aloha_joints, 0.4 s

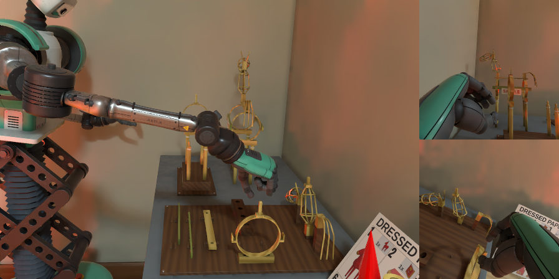R joints 81 57 -84 56 105 -33 -4, 678 -428 184, 16 25 -95, 99 -7 15, 16, tips 15 25 124, 15 69 125, 6 43 74, -10 40 66, -21 39 59. L joints -51 1 24 131 149 -36 -93, 314 271 196, 79 -50 -35, -57 -38 -73, 13, tips 15 -33 124, 21 -61 125, 4 -61 125, -12 -62 122, -28 -63 109. Torso joints 252. Base. Camera 479 -1209 524, 9 96 -26, 100 -9 4
[-0.896, 0.014, 0.411, 2.283, 2.607, -0.625, -1.631, 0.14, 0.015, -0.033, 0.124, 0.021, -0.061, 0.125, 0.004, -0.061, 0.125, -0.012, -0.062, 0.122, -0.028, -0.063, 0.109, 1.406, 0.991, -1.463, 0.979, 1.825, -0.580, -0.065, 0.16, 0.015, 0.025, 0.124, 0.015, 0.069, 0.125, 0.006, 0.043, 0.074, -0.010, 0.040, 0.066, -0.021, 0.039, 0.059, 0.252, 0.000, 0.000, 0.000]

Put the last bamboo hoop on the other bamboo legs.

[-0.896, 0.014, 0.411, 2.283, 2.607, -0.627, -1.632, 0.14, 0.015, -0.032, 0.124, 0.021, -0.061, 0.125, 0.004, -0.061, 0.124, -0.012, -0.061, 0.122, -0.028, -0.063, 0.109, 1.331, 0.948, -1.421, 0.899, 1.878, -0.545, -0.164, 0.16, 0.015, 0.026, 0.124, 0.015, 0.069, 0.125, 0.006, 0.043, 0.074, -0.009, 0.040, 0.065, -0.021, 0.039, 0.059, 0.252, 0.000, 0.000, 0.000]
